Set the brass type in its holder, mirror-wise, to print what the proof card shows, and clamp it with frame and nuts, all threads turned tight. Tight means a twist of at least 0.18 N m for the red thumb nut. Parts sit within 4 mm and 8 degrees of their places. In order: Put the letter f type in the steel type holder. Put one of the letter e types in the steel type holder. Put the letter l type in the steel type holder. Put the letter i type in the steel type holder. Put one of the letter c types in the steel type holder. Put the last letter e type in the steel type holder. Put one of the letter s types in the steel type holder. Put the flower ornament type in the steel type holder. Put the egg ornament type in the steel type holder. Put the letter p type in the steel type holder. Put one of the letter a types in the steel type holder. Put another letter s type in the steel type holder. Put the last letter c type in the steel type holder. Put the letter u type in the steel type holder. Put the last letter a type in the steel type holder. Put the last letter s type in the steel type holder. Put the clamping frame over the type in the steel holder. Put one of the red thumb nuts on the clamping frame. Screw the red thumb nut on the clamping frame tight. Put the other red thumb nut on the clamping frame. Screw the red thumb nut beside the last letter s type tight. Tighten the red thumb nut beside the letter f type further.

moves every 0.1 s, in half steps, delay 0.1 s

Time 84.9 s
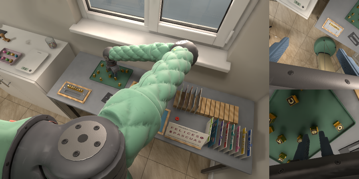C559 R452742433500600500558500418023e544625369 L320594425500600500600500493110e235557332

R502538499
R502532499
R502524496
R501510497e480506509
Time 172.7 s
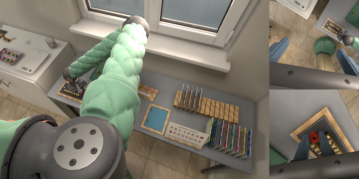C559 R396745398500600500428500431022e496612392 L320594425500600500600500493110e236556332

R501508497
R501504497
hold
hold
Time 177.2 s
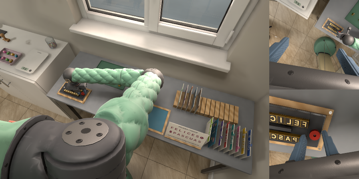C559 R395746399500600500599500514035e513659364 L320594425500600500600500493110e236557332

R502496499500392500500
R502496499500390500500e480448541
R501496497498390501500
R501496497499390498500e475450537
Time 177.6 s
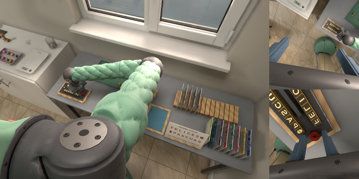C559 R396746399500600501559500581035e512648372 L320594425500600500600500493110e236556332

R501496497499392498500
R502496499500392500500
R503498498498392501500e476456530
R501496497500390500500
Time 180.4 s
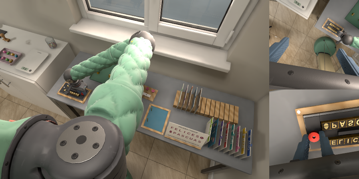C559 R396748399501600501408501539024e503627386 L320594425500600500600500493110e236557332

R498500497501612502500
R499500498501610502500e510552473
R499500498501610502500
R501500497501610502500
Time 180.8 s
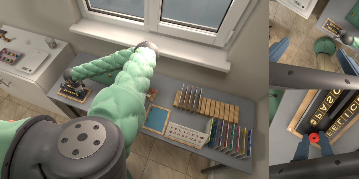C559 R396748399501600500465500594023e507636380 L320594425500600500600500493110e236557332

R501500497501610502500e506554467
R501500497500614500500
R501500497500610500500e502554467
R501500497501612502500
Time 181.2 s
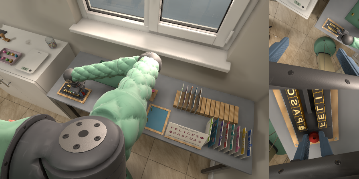C559 R396748399501600500543499590022e511647373 L320594425500600500600500493110e236556332

R501500497501612502500e499556462
R500500496501612502500
R500500496499610503500e493554460
R500500496499612503500
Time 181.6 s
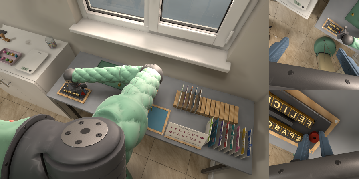C559 R396748399501600501595499531022e513658365 L320594425500600500600500493110e236556332

R500500496499606503500
R498500497499568503500
hold
hold
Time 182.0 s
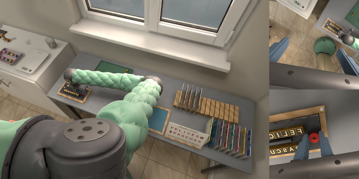C559 R396748399501600500593499464022e512668357 L320594425500600500600500493110e236557332

hold
R498500497501502502513
hold
hold
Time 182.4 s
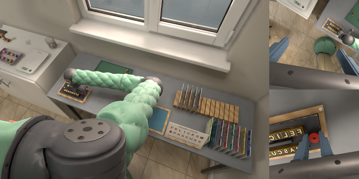C559 R396748399501600500593500462030e512668356 L320594425500600500600500493110e236557332

hold
R503492498
R503482498500500500500e494490510
R503482498500476500500e494478522
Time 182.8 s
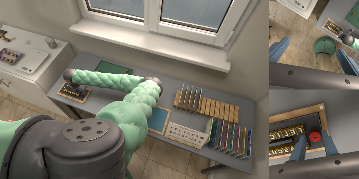C559 R395748399500600500593500462035e512669356 L319594425500600500600500493110e236557332

R502488499500432500500e493462536
R502496499500402500500e492452546
R502496499500392500500
R501496497497390499500
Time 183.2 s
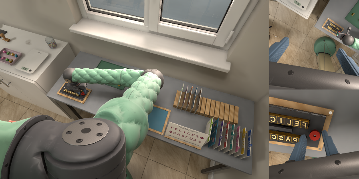C559 R395746399500600501599500513035e513661362 L320594425500600500600500493110e236557332

R501496497497390499500e484446544
R501496497500390500500
R502496499500390500500
R501498497500390500500e480450537
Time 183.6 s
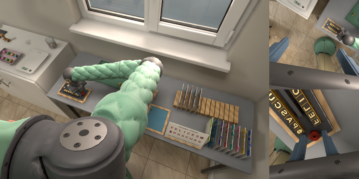C559 R395746399500600500559500581035e512650371 L320594425500600500600500493110e236556332

R502496499500390500500
R503496498500390500500
R502496496498390501500e474454531
R501496497498390501500
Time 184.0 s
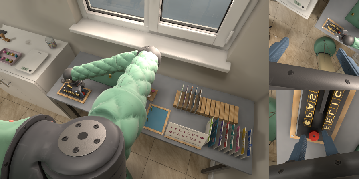C559 R396746399500600500482500598035e510639378 L320594425500600500600500493110e236557332

R502496499500392500500
R502498496500392500500e468462525
R502496499500392500500
R501496497500392500500
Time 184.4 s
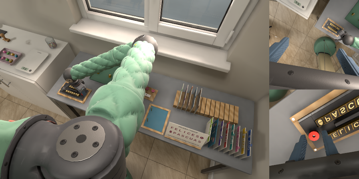C559 R396746399500600500416500555035e506629384 L320594425500600500600500493110e236556332

R502498496500392500500e465460523
R502496499500390500500
R502496499500390500500
R502498496500392500500
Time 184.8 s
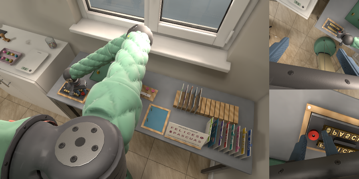C559 R395746399500600500403500476035e500619389 L320594425500600500600500493110e236557332

R501496497500392500500e461468516
R501502497500414500500
R502510499500456500500
R502514496500490500465
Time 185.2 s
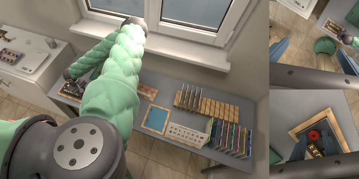C559 R396747399500600500439500421035e494612392 L320594425500600500600500493110e236556332

hold
hold
hold
hold
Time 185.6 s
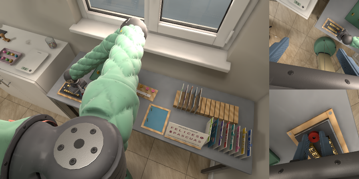C559 R396748399500600500439500420024e494613391 L320594425500600500600500493110e236556332

hold
R501496497500524500500
R501498497500566500500
R501498497500598500500e513542486
R501498497500610500500
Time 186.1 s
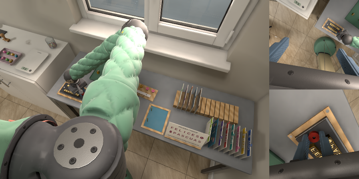C559 R396748399500600500424500435024e496616391 L319594425500600500600500493110e236556332

R501498497500610500500
R501498497501612502500e519548480
R501498497501612502500
R498498497500610500500
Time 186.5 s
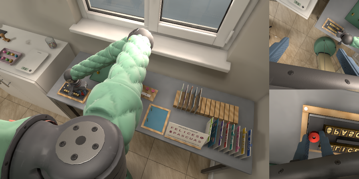C559 R396748399500600500400500510024e501624387 L320594425500600500600500493110e236557332

R498498497500612500500e513554474
R498498497501610502500
R499498498501610502500e510550473
R499498498501610502500
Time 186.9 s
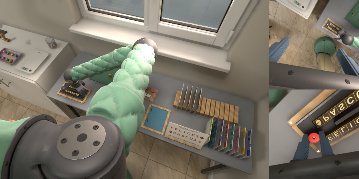C559 R396748399501600500439500579024e506633382 L320594425500600500600500493110e236556332

R499498498501610502500
R499498498501612502500e509556467
R499498498501610502500
R499498498501612502500e505552468
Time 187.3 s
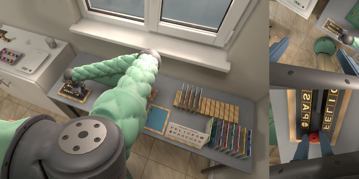C559 R396748399501600500514500599024e510644375 L320594425500600500600500493110e236556332

R499498498501610502500
R499498498501610502500
R497498499501608502500e497554463
R499498498501610502500
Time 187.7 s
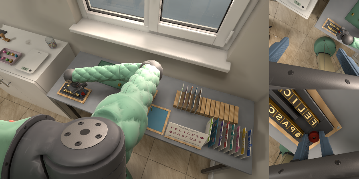C559 R396748399501600500582499557024e512655368 L320594425500600500600500493110e236557332

R499498498501610502500e491554459
R499498498501612502500
R499498498501586502500
R499498498501544502500
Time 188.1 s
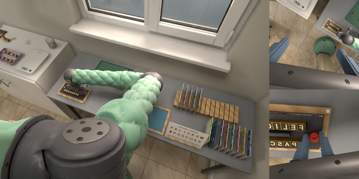C559 R396748399501600500598499481024e513666359 L320594425500600500600500493110e236557332

hold
R499498498501502502500
hold
hold
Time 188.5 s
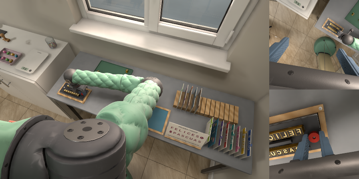C559 R396748399501600500593499462024e512669356 L320594425500600500600500493110e236557332

R499498498501500502511
hold
hold
hold
hold
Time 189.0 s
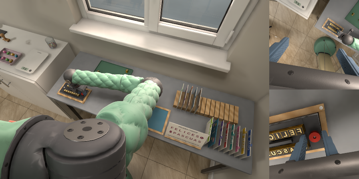C559 R395749399500600500593500462035e512669356 L319594425500600500600500493110e236557332

hold
R503490498
R502480499e494490510
R502480499500476500500e494478522
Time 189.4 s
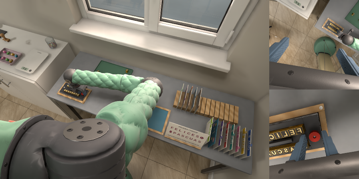C559 R395748399500600500593500462035e512669356 L320594425500600500600500493110e236557332

R502488499500434500500e493462536
R501496497500402500500e493452545
R502496499500390500500
R501496497497392499500
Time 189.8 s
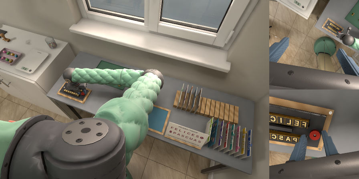C559 R395746399500600501599500514035e513661362 L320594425500600500600500493110e236556332

R501496497497392499500e485448543
R502496499500390500500
R502496499500392500500e482450538
R501496497500392500500
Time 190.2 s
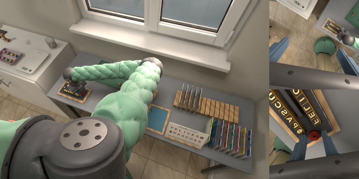C559 R396746399500600500550500586035e512648373 L320594425500600500600500493110e236557332

R501496497500390500500e477450536
R502498496498390501500
R502496499498392501500
R502496499500392500500e473456529
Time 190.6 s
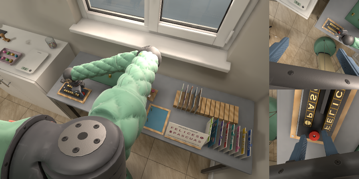C559 R396746399500600500481500598035e510639378 L320594425500600500600500493110e236557332

R501496497500392500500
R502496499500392500500e467456528
R503498498500392500500
R501496497500390500500
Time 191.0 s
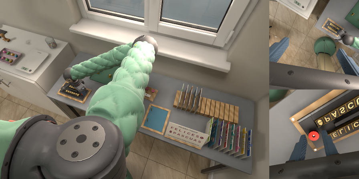C559 R396746399500600500416500554035e506630384 L320594425500600500600500493110e236557332

R502496496500392500500e466462522
R502496499500390500500
R501496497500392500500
R501496497500392500500e465468515
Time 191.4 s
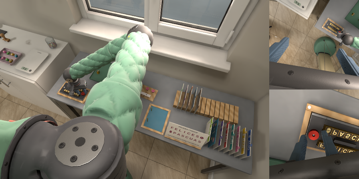C559 R395746399500600500403500477035e500620388 L320594425500600500600500493110e236557332

R503496498500392500500
R501502497500416500500
R503512498500456500500
R503514498500488500465
